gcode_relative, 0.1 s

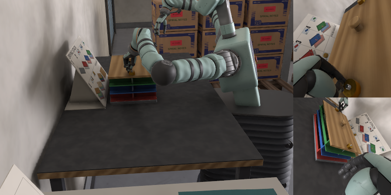R 518 -366 1047, 0 0 -100, 43 90 0, 45, tips 13 11 105, 17 68 105, 3 68 105. L 531 187 978, 0 0 -100, -88 47 0, 0, tips 8 -49 95, 13 -51 104, 6 -38 52. Base. Camera 47 1515 1444, 27 -88 -39, -96 -28 -3

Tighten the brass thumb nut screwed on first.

T1 G91 G1 X0.0 Y0.0 Z0.0 A0.0 B0.0 C0.0 S45.0
T2 G91 G1 X2.1 Y0.1 Z0.2
T2 M100 (thumb) 0.1 1.1 1.1
T2 M100 (index) -0.6 -2.2 1.1
